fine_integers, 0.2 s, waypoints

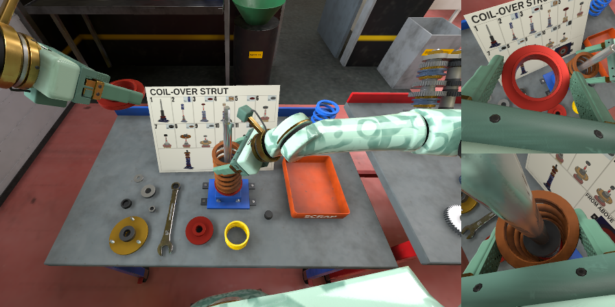R 457 -57 214, 41 58 -71, 82 -58 1, 80. L 485 129 428, 51 -50 -70, -71 -71 -1, 81. Base. Head -10 53. Camera 148 -13 644, 59 -11 -80, -17 -98 0
45685,-5669,21361,-23231,-12111,-9691,7962,48513,12944,42761,24576,-10208,10331,8097,0,0,0,-1755,9242

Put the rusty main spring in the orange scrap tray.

45626,-5645,21412,-23241,-12116,-9704,3962,48505,12953,42778,24575,-10207,10335,7096,-4,0,-1,-1731,9256
